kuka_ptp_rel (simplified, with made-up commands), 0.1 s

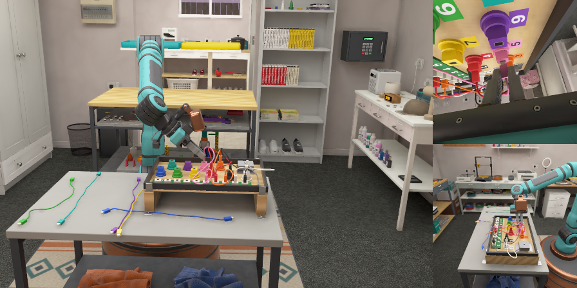R joints -33 -6 117 50 72 -103, 416 427 127, -35 65 -68, -88 -48 0, 12. Camera 1610 1023 568, -87 -40 -29, -42 91 2

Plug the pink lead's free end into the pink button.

PTP_REL {A1 -0.07, A2 0.14, A3 0.31, A4 0.12, A5 -0.33, A6 -0.32}
GRIP(0.2)
